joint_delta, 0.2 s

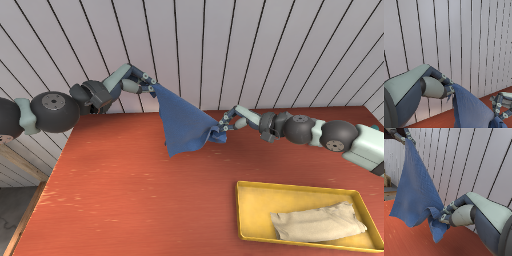R joints 94 71 81 123 16 0 -49, 485 -113 1109, 4 72 -69, 90 27 33, 0, tips 12 31 106, 18 44 106, 2 43 106, -10 39 102. L joints 128 62 69 130 20 18 -13, 489 66 1259, 23 -81 -54, -92 -1 -38, 0, tips 11 -34 104, 18 -40 105, 3 -39 104, -10 -38 102. Torso joints 801. Base. Head -3 50. Camera 131 -4 1530, 64 -3 -77, -5 -100 0

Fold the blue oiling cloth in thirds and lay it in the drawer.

R470493492477472472525500t507544472i496473485m503486492r501494496 L555491517493555474525500t508461474i496525485m501510494r500499500 B500500500
